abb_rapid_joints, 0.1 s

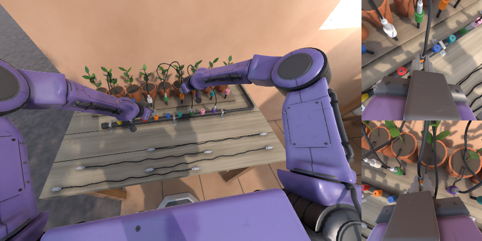R joints 117 17 33 79 -59 -18 25, 697 -111 136, 57 30 -77, 47 -88 0, 12. L joints 130 6 18 103 -62 9 19, 583 70 103, 48 -43 -76, -67 -74 0, 12. Torso joints 772. Base. Camera 122 -11 658, 57 -9 -82, -15 -99 0
T_ROB_R: MoveAbsJ [117.0,17.2,33.4,79.3,-58.7,-18.0,24.6], vmax, fine, tool0;
T_ROB_R: g_MoveTo 12.1;
T_ROB_L: MoveAbsJ [129.6,6.0,18.0,103.4,-62.1,9.2,19.2], vmax, fine, tool0;
T_ROB_L: g_MoveTo 12.0;
Set_torso [772.5];
Set_base [0.0,0.0,0.0];

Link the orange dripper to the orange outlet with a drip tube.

T_ROB_R: MoveAbsJ [116.9,17.0,33.1,79.2,-58.8,-17.7,24.7], vmax, fine, tool0;
T_ROB_R: g_MoveTo 0.1;
T_ROB_L: MoveAbsJ [129.5,5.5,17.6,103.5,-61.8,9.8,19.0], vmax, fine, tool0;
T_ROB_L: g_MoveTo 0.1;
